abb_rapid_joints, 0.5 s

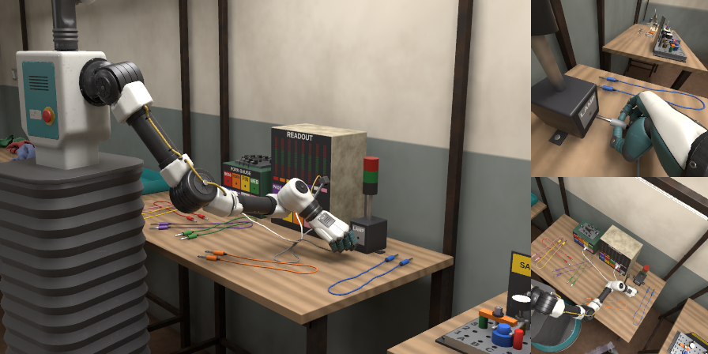R joints 9 33 65 -12 -59 119, 441 -621 871, 48 -12 -87, -24 -97 0, 3, tips 19 33 107, 18 57 108, 7 46 62, -10 43 55, -22 42 51. Torso joints 457. Base. Camera -1027 -1400 1435, 79 57 -21, 59 -81 0
MoveAbsJ [8.8,32.9,65.4,-12.4,-58.7,118.5], vmax, fine, tool0;
g_MoveTo 2.7;
Set_thumb [18.9,33.5,106.7];
Set_index [18.4,56.6,108.3];
Set_middle [6.6,45.8,61.8];
Set_ring [-10.1,43.4,55.4];
Set_little [-22.2,42.4,50.6];
Set_torso [456.6];
Set_base [0.0,0.0,0.0];

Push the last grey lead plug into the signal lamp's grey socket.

MoveAbsJ [8.8,33.1,65.5,-12.2,-58.7,118.4], vmax, fine, tool0;
g_MoveTo 0.0;
Set_thumb [18.7,42.1,103.2];
Set_index [20.0,48.3,103.9];
Set_middle [6.6,45.8,61.7];
Set_ring [-10.2,43.6,55.2];
Set_little [-21.8,42.5,50.7];
Set_base [0.1,0.0,0.0];
